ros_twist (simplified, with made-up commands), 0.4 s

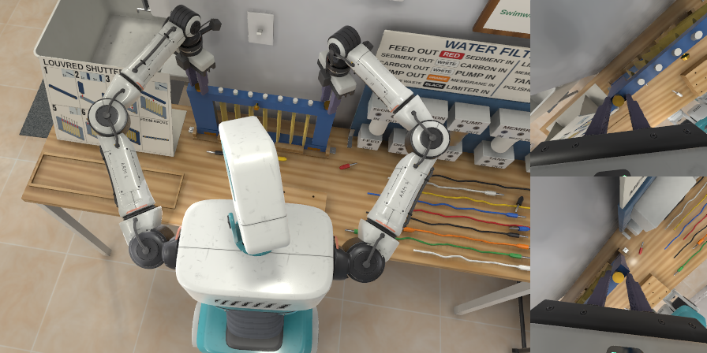R 524 -175 1055, 1 0 -100, -90 -44 -1, 36. L 564 211 1054, 0 1 -100, -63 -78 -1, 36. Base. Camera -210 -33 2106, 42 2 -91, 6 -100 0

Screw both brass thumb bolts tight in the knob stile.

right_twist: {linear: {x: 0.000, y: 0.000, z: -0.001}, angular: {x: -0.04, y: 0.00, z: 1.93}}
right_gripper: {position: 0.036}
left_twist: {linear: {x: 0.000, y: -0.001, z: 0.000}, angular: {x: -0.01, y: -0.02, z: 2.13}}
left_gripper: {position: 0.036}
cmd_vel: {linear: {x: 0.000, y: 0.000}, angular: {z: 0.000}}
